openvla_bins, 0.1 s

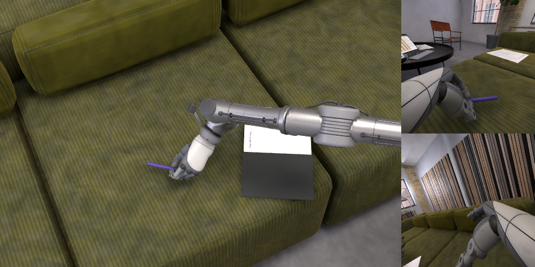R 745 -480 1608, -77 60 22, -55 -80 24, 104, tips 9 -10 133, 25 112 135, 7 113 135, -11 113 131. L -83 108 1597, -60 41 69, 17 -78 60, 0, tips 18 -37 122, 19 -59 124, 7 -47 73, -11 -44 65. Camera 1392, -4 -58 -81

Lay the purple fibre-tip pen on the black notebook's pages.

128 128 128 128 128 128 255 128 128 128 128 128 128 128 128 128 128 128 128 128 128 128 128 128 128 1 128 128 128 128 128 128 128 128 128 128 128 128
